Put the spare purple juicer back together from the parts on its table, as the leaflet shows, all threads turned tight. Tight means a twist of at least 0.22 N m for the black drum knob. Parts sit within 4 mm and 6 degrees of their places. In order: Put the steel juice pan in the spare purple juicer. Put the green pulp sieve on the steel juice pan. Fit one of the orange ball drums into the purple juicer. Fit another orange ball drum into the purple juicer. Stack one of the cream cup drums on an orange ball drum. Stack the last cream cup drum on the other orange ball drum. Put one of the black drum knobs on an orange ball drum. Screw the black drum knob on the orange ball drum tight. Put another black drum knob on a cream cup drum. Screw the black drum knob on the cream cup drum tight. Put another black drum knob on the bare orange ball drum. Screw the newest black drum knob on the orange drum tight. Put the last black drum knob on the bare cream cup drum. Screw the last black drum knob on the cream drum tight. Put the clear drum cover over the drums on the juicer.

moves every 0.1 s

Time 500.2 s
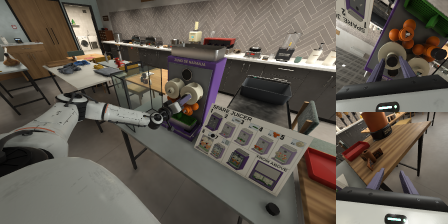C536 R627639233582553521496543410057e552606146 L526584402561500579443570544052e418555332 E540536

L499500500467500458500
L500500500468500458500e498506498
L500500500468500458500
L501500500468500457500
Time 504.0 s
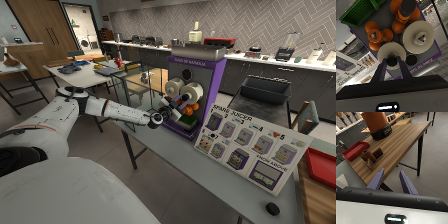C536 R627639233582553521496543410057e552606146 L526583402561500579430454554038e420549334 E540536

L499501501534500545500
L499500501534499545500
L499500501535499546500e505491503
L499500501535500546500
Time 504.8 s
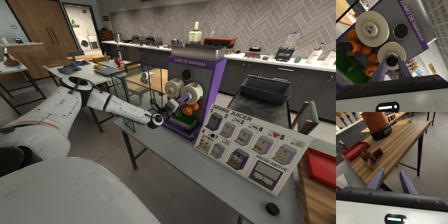C536 R627639233582553521496543410057e552606146 L526584402561500579536411472038e424542336 E540536

hold
L499500501500499500514
hold
L499500501499500499500
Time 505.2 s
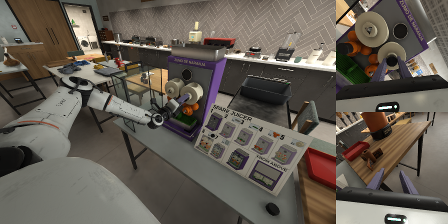C536 R627639233582553521496543410057e552606146 L526584402561500579537411472038e424542336 E540536

hold
hold
hold
L501499499496500495500
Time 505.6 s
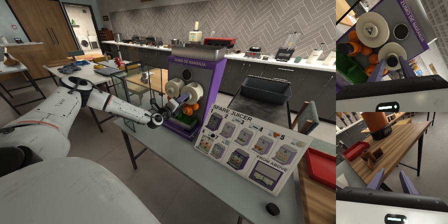C536 R627639233582553521496543410057e552606146 L526584403561500579536411473052e424542336 E540536

L500500499484500479500
L500500500473500464500
L500500500468500458500e496507498
L500500500467500458500
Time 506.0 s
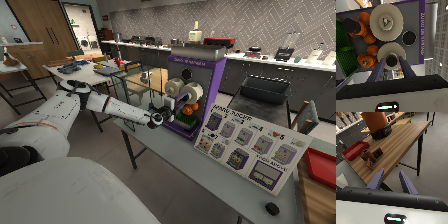C536 R627639233582553521496543410057e552606146 L526584403561500579500400500052e422545335 E540536

L500500500468500458500
L500500500468500458500
L500500500468500458500
L500500500468500458500e497506498
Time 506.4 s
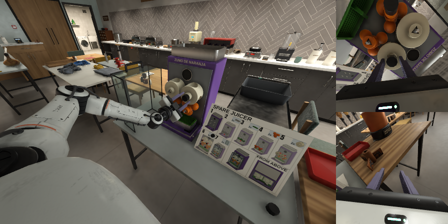C536 R627639233582553521496543410057e552606146 L526584403561501579437439548052e420549334 E540536

L500500500468500458500
L500500500468500458500
L500500500468499458500
L500500500468499458500
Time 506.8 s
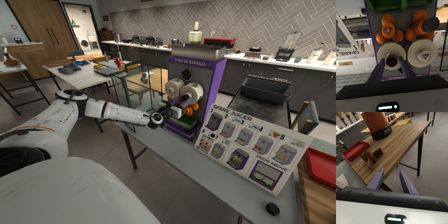C536 R627639233582553521496543410057e552606146 L526584403561500580421514560052e418553333 E540536

L500500500468500457500e498505498
L500500500468500457500
L500500500468500458500
L500500499468500458500
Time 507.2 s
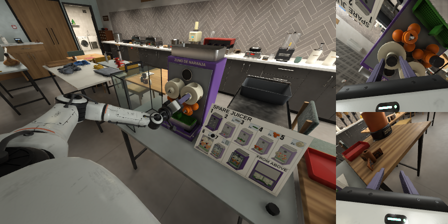C536 R627639233582553521496543410057e552606146 L526584403561500580454582535052e417556332 E540536

L500500500468500458500
L500500500468500458500e498505498
L500500500468500458500
L500499500468500458500
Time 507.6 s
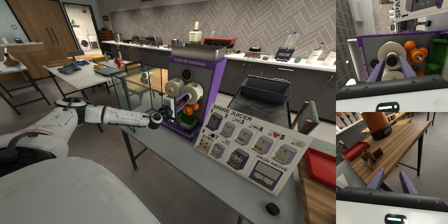C536 R627639233582553521496543410057e552606146 L526583403561500580515598489052e416559330 E540536

L500500500467500458500
L500500500471500463500
L500501500484500479500
L500500500
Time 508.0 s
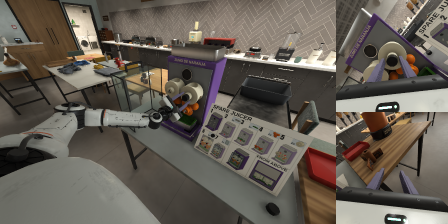C536 R627639233582553521496543410057e552606146 L526584403561501579558568455052e416562329 E540536

hold
hold
L500500500500500500478
hold
hold
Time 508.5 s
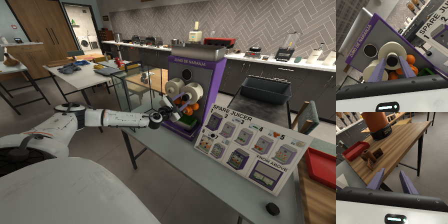C536 R627639233582553521496543410057e552606146 L526583402561500579559567455040e416562329 E540536

hold
hold
hold
L500500500504500505500
L500500500516500521500e502494503
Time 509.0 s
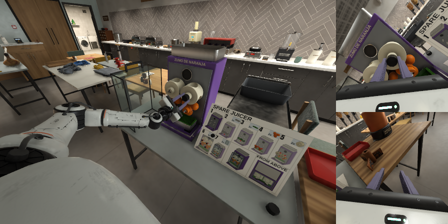C536 R627639233582553521496543410057e552606146 L526584402561500579558568455038e416562329 E540536

L500500501527500535500
L500500501532500541500
L500500500532500542500e502490504
L500500500532500542500
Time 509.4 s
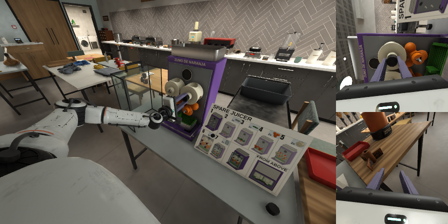C536 R627639233582553521496543410057e552606146 L526583403561500579505600496038e417558330 E540536

L500500500532500542500
L500500500532500542500
L500500500532500542500e504491504
L500500500531500542500
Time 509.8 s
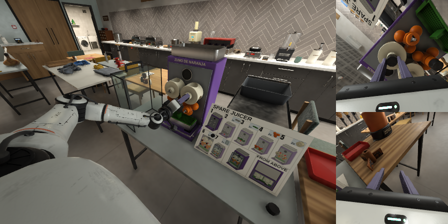C536 R627639233582553521496543410057e552606146 L526583403561500580453580536038e418555332 E540536

L500500501531500541500
L500500501531500542500
L500500501532500542500
L499500501532500542500e503490503
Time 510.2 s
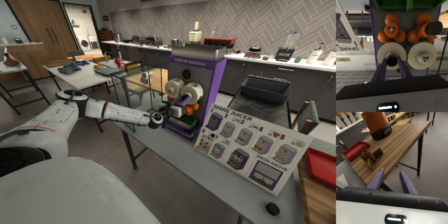C536 R627639233582553521496543410057e552606146 L526583403561500579421514560038e419552333 E540536

L499500501532500542500
L500500501532500542500
L500500501532500542500
L499500501531500542500e505491503
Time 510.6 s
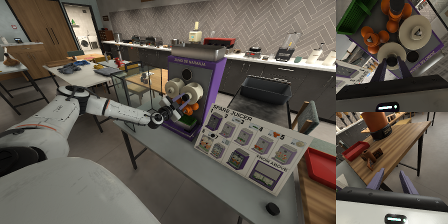C536 R627639233582553521496543410057e552606146 L526583403561500579437438548038e420549334 E540536

L499500501531500542500
L499500501532500542500
L499500501528500537500e506491503
L499500501515500521500
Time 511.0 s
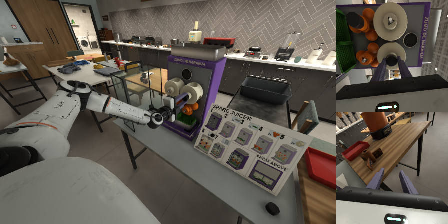C536 R627639233582553521496543410057e552606146 L526583403561500579496400503038e422545335 E540536

hold
hold
L499500501501500502500
L499500501503500505500
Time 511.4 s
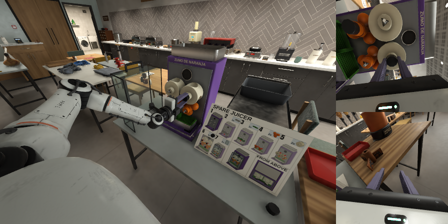C536 R627639233582553521496543410057e552606146 L526583403561500579503400497038e423544336 E540536

L499500501504500506500
L499500501503500505500
L499500501503500505500
L499500501504499506500
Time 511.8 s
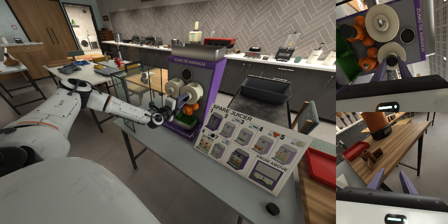C536 R627639233582553521496543410057e552606146 L526583403561500579510401492038e423544336 E540536

L499500501503499505500
L500500500499500499500
hold
hold
